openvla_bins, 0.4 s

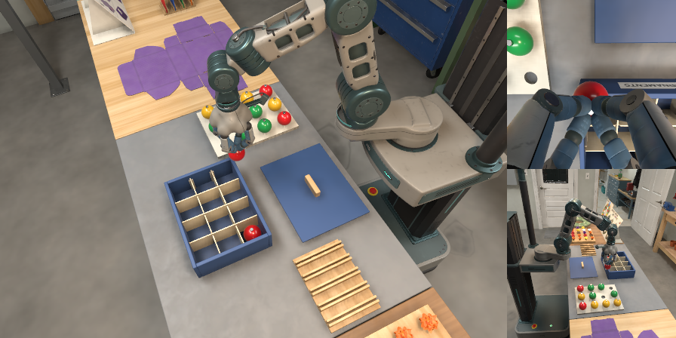R -52 -69 1001, 6 57 82, -36 78 -51, 6, tips 0 -13 157, 12 0 157, 0 12 158, -14 0 158. Base. Camera 931, -7 -57 -82

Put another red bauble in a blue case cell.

134 188 86 128 128 128 0 128 128 128 128 128 128 128 128 128 128 128 128 128 128 128
